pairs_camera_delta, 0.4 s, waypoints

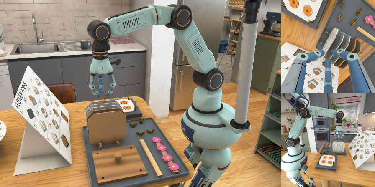R -159 -5 986, -2 91 41, 27 40 -88, 23, tips 0 -20 146, 17 10 147, -17 10 146. Base. Camera 1545, 2 -91 -40

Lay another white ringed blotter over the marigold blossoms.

position x=-1 y=+20 z=+10 rotation rx=-0.2 ry=+0.2 rz=+0.2 grip=+1 thumb thumb_x=+0 thumb_y=+0 thumb_z=+0 index index_x=+0 index_y=+0 index_z=+0 middle middle_x=+0 middle_y=+0 middle_z=+0 | base forward=-1 left=+0 turn_left=+0.0
